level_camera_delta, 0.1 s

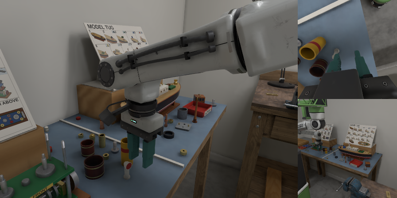R -11 296 418, 0 100 0, 75 0 -66, 37. Base. Camera 376, 1 32 95, 100 -3 0

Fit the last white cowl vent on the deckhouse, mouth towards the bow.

R500500500500500500500 B502499500
